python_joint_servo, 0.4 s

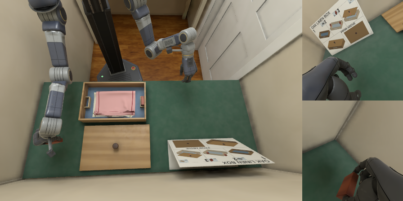R joints 13 65 -10 40 -28 -99 78, 634 -416 926, 0 0 -100, -4 -100 0, 35, tips 15 12 124, 15 81 125, 6 44 65, -9 40 58, -21 40 52. L joints 22 41 11 100 12 -107 -25, 507 372 973, 0 0 -100, -100 0 0, 30, tips 15 -24 124, 24 -69 126, 6 -69 125, -10 -40 66, -21 -39 59. Torso joints 561. Base. Camera 831 24 1735, -30 15 -94, 32 95 5
right.servo_j([0.230, 1.142, -0.180, 0.700, -0.487, -1.736, 1.362])
right.gripper.move(0.035)
right.move_thumb(0.015, 0.012, 0.124)
right.move_index(0.015, 0.081, 0.125)
right.move_middle(0.006, 0.044, 0.065)
right.move_ring(-0.009, 0.040, 0.058)
right.move_little(-0.021, 0.040, 0.052)
left.servo_j([0.379, 0.709, 0.184, 1.740, 0.214, -1.868, -0.428])
left.gripper.move(0.030)
left.move_thumb(0.015, -0.024, 0.124)
left.move_index(0.024, -0.069, 0.126)
left.move_middle(0.006, -0.069, 0.125)
left.move_ring(-0.010, -0.040, 0.066)
left.move_little(-0.021, -0.039, 0.059)
torso.move(0.561)
base.move(0.000, 0.000, 0.000)

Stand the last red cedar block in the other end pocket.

right.servo_j([0.240, 0.996, -0.230, 1.101, -0.477, -1.855, 1.120])
right.gripper.move(0.021)
right.move_thumb(0.016, 0.035, 0.120)
right.move_index(0.017, 0.059, 0.122)
right.move_middle(0.006, 0.045, 0.063)
right.move_ring(-0.010, 0.041, 0.057)
right.move_little(-0.021, 0.041, 0.052)
left.gripper.move(0.031)
left.move_index(0.024, -0.070, 0.126)
left.move_ring(-0.010, -0.041, 0.066)
